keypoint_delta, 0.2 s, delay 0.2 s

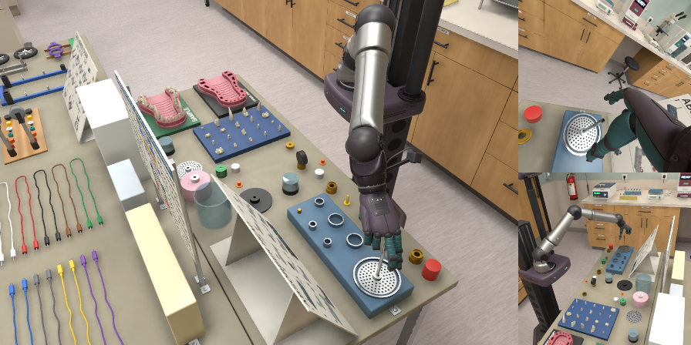R 252 745 558, 11 99 -1, 12 -2 -99, 96, tips 15 -12 123, 24 106 124, 6 105 126, -10 40 66, -21 39 60. Base. Camera 923, -3 67 74, 100 5 0

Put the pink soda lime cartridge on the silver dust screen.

R471502530504500474491502529t500518501i500482501m500481500r500500500l500500500 B500500500
